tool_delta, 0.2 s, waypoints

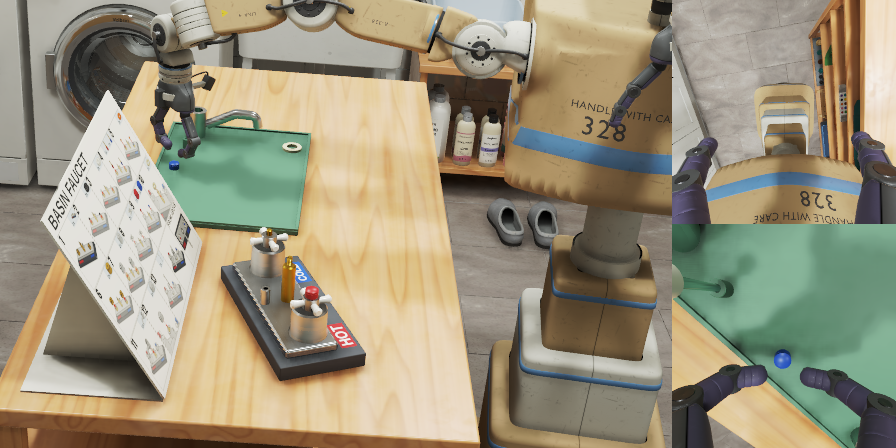R -229 909 1869, 0 100 0, 67 0 -74, 28, tips 0 -23 130, 0 22 130. L 529 624 1489, 0 100 0, -99 0 13, 126, tips 0 75 146, 0 -74 147. Base. Camera 1810, 4 48 87, 100 -8 0

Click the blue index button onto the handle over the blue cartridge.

R500500515500500500500t500500500i500500500 L500500500 B500500500
